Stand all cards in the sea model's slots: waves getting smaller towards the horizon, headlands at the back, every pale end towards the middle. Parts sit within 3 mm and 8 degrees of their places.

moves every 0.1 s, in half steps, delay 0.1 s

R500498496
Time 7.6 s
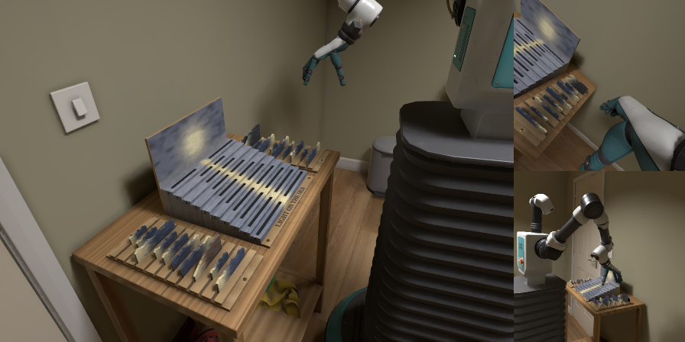C531 R551571502500600500406500533096t515488623i521606624m504606625r487607622l472604602e618459510

Rm500498500
Ri498500500m500481499r500489501l500498501
Ri496500500m500456485r500458494l502476507
R498498494i495500500m502445462r502437467l506446496
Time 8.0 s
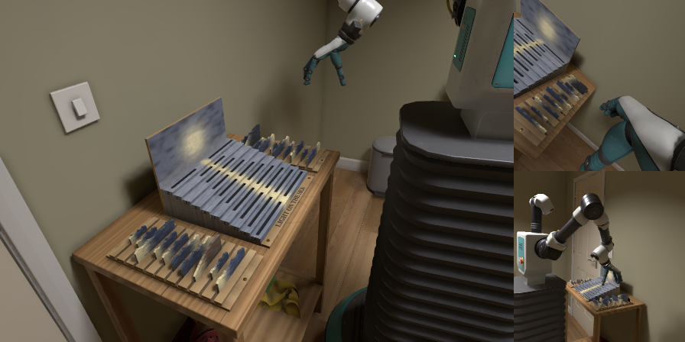C531 R551571502500600500406500533092t515488623i519606624m504584623r487590622l472598605e619460511

Rm502459456r503449447l507439468
Ri498500500m502482469r502476456l505461455
Rr501496479l501489465
Rm500499494l500501484
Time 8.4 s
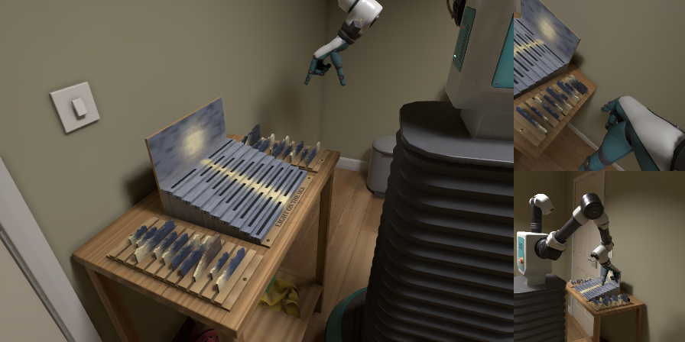C531 R551571502500600500406500533071t515488623i516605624m506544579r490539571l479538566e619460511

Rm500500495r500500498l500501494
R498492496r500501496l501500497e498494500
R498478496e496478498
R500460496r500500498e496460496
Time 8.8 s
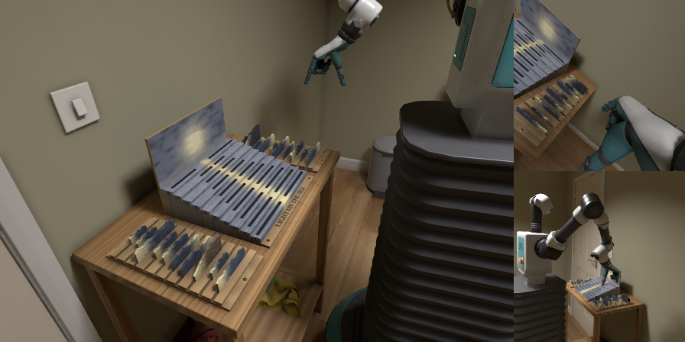C531 R550569502500600500406500533072t515488623i516605624m506544574r490540567l479539560e618458510

R500450496r500500499e500452500
R500450496e498450500
R500460496e494458500
R500476498e498478500
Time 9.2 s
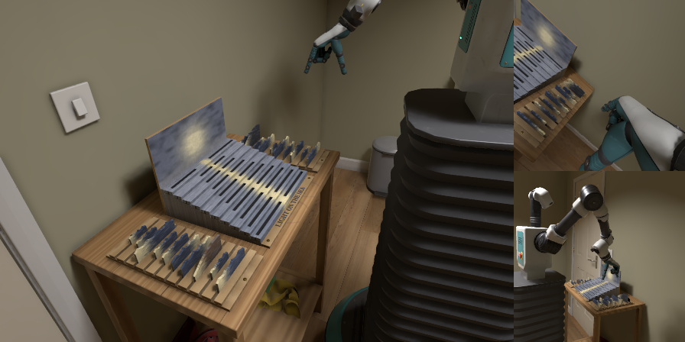C531 R551561502500600500406500533072t515488623i516605624m506544574r490540566l479539560e618450509

Re500498504
R498500496
hold
hold
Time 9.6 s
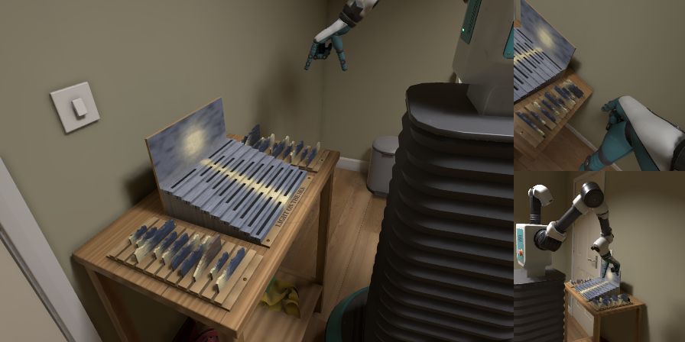C531 R551559502500600499406500533072t515488623i516605624m506544574r490540566l479539560e617446509

hold
hold
R498498494498504500500
R494496496494510502500
R490496501488520505500
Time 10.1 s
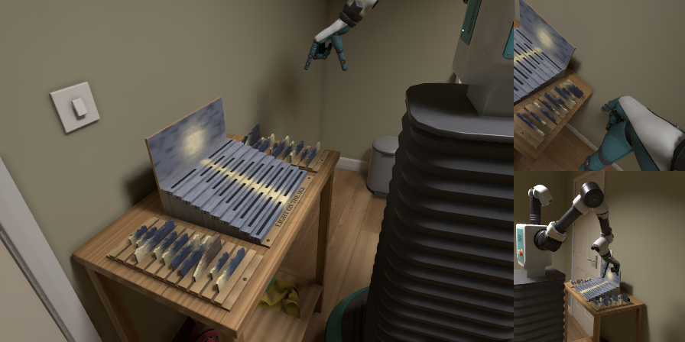C531 R550559502500600498406500535072t515488623i516605624m506544574r490540566l479539560e617446508

R486494503481530508500
R484492505473542510500
R481488508465552513500
R477486512459562515500
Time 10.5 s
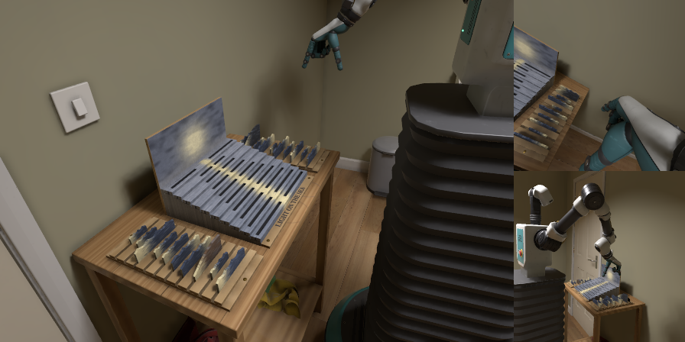C531 R547558503491598482419503558072t515488623i516605624m506544574r490540566l479539560e621450513

R473484516453570516500
R472482522447578516500
R472482526439584517500
R475484532431590520500
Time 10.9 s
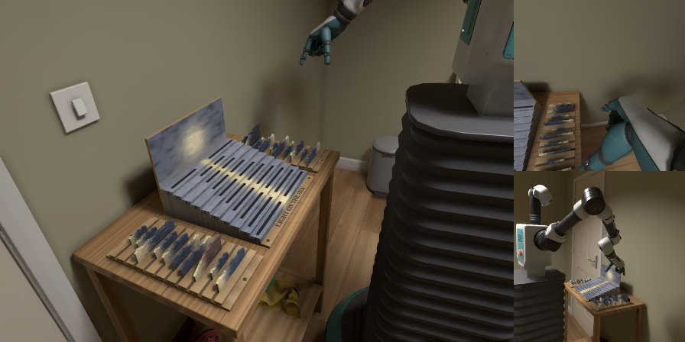C531 R541554507465585460456523587072t515488623i516605624m506544574r490540566l479539560e627457519

R477484538425596518500
R479486542421600516500
R481488544415602513500
R488492545409602511500
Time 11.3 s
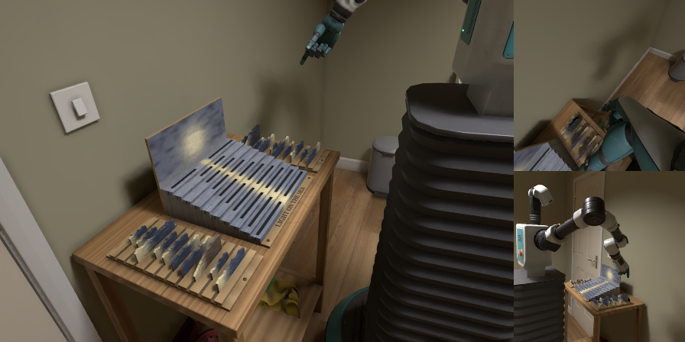C531 R535551516428556459509566574072t515488623i516605624m506544574r490540566l479539560e635470526

R492496547402604510500
R498502546400602508500
R502508544398600504500
R505512538396596500500
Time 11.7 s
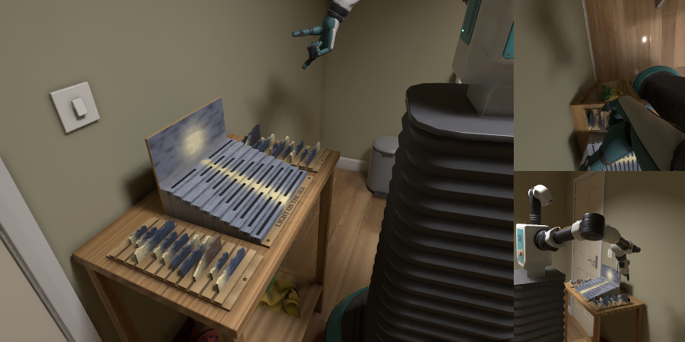C531 R534551527406533490533594500072t515488623i515605624m506544574r490540566l479539560e644488531

R507516532391590497500
R508518525391584495500
R510518521393576495500
R509516515395568492500
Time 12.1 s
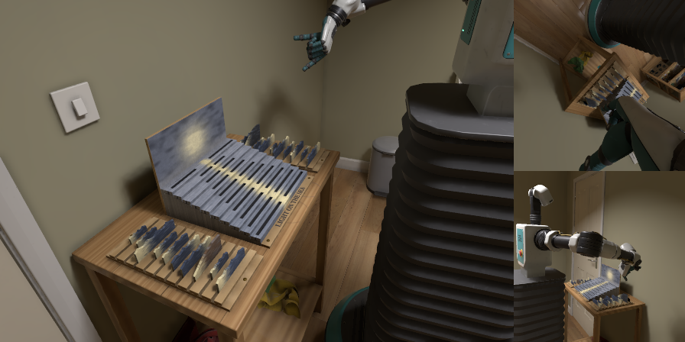C531 R536554533409538517516569430072t515488623i515605624m506544574r490540566l479539560e649501532

R509514509397560492500e517594489
R509512507401552492500e513586485
R506510505405546494500
R506508505413538493500
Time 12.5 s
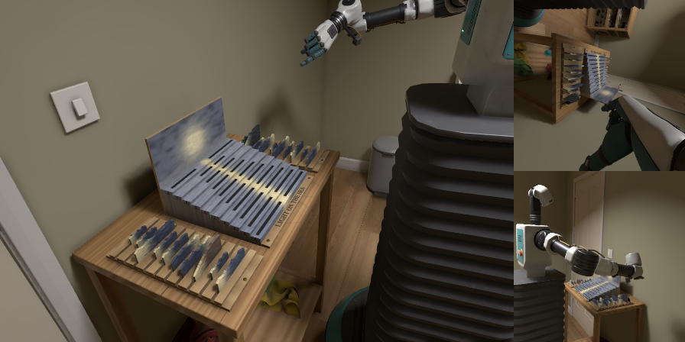C531 R538559536421559516479499402072t515488623i515606624m506544574r490540566l479539560e653522529

R506506504421532494500
R506504502431524496500
R504502504442520497500
R504500502452514498500
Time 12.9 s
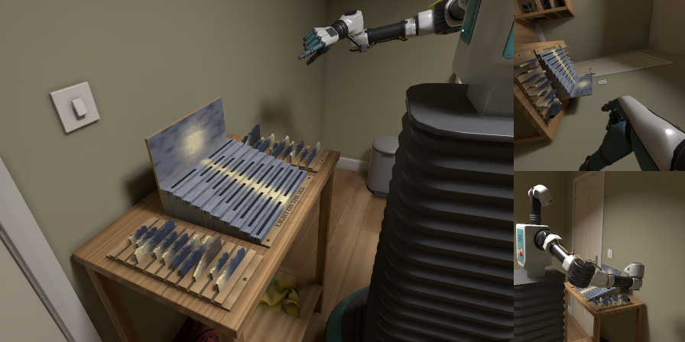C531 R540560536425566499462455419072t515488623i515606624m506544574r490540566l479539560e654533526

R504498502462512497500
R502498500472508498500
R502498500484504499500
R500498498
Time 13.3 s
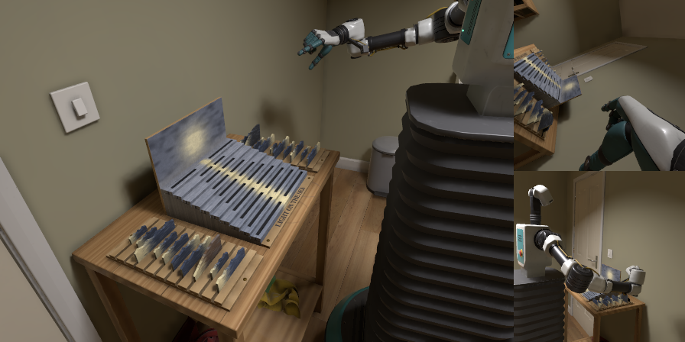C531 R540561537425565490457440433072t515488623i515605624m506544574r490540566l479539560e654538524

hold
hold
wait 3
R500494496
R500494494
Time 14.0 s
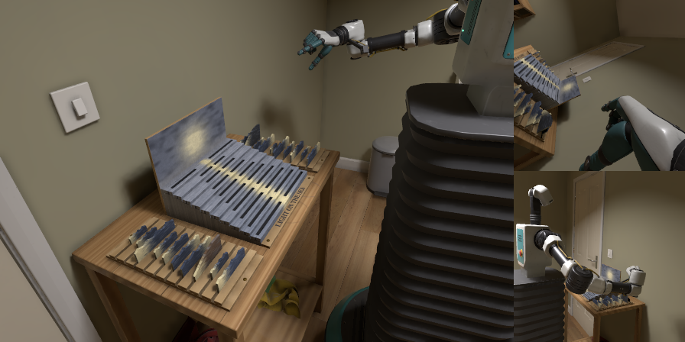C531 R540561537425565490457440433072t515488623i515605624m506544574r490540566l479539560e654538524

hold
hold
hold
R484504505500514504500t500511501i500489501
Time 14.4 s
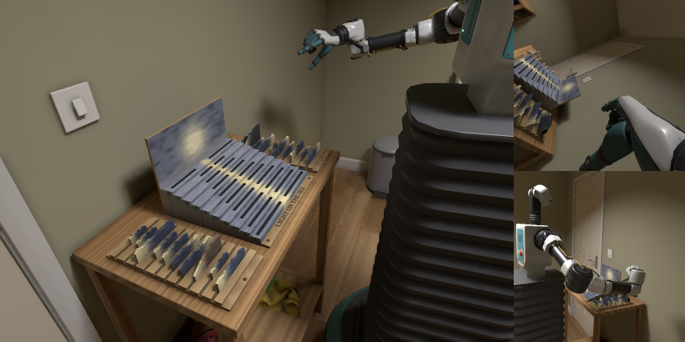C531 R540560536425565490457440433072t515488623i515605624m506544574r490540566l479539560e654537524

R465512513501530508500
R444524525501552512500t500514501i500487501
R432526532499566514500t500512500i500487500
R435524537497578516500t500513500i500487500
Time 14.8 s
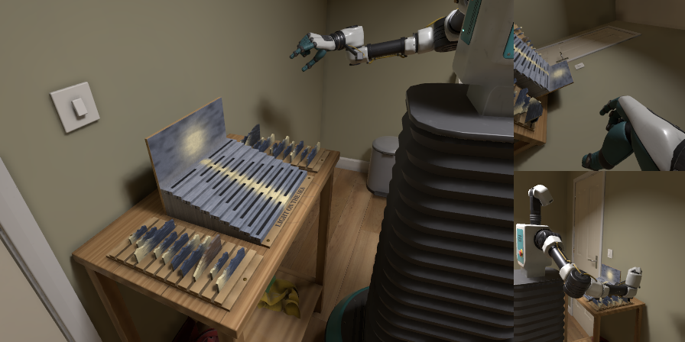C531 R533563540421561508446437444052t515501624i516592625m506544574r490540566l479539560e654543521

R445516541495584516500t500513500i500488500
R465512537495582512500t500512500i500488500
R482506522495556506500t500510500i500488500
R493502507496526502500t500509500i500488500
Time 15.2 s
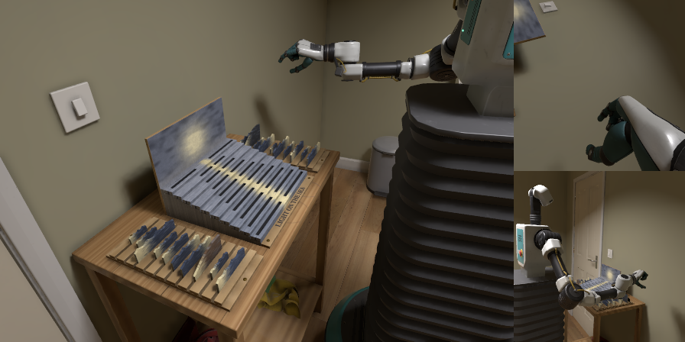C531 R524567550432555548431430483025t515518624i516573625m506544574r490540566l479539560e647565506

R496496500t500509500i500488500
Rt500510500i499495500
Rt500510500i500495500
Rt501507498i501491498l500500499
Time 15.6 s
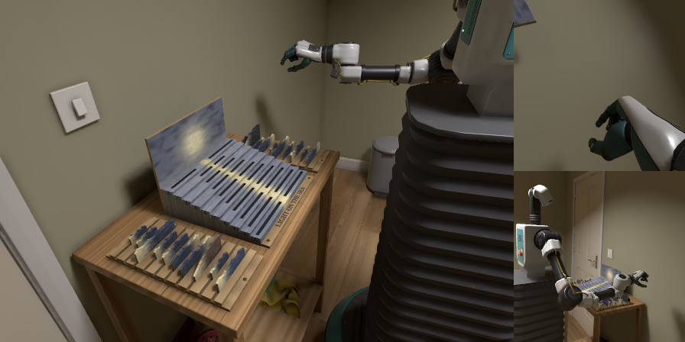C531 R524567550433555549431429485009t515529625i515564626m506544574r490540566l479539560e647566505

Rt500501500i500497500
Rt500509497i501491497m500500499
R498496498t499500500i500499500m501500500
R500496500498502500500t501512496i502489496m500500498r500501498l500500499
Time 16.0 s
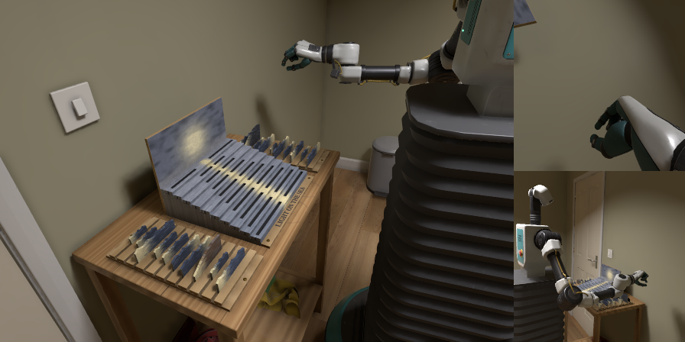C531 R524567550433555549431429485000t515536623i516555624m506544574r490540566l479539559e647566505

R502494506496504498500t500498501i499502501m500500501r500501500l500500501
R507492509492506499500t500496502i499507502r500500501l500500501
R511488515488506497500
R515486517484508497500i499505501
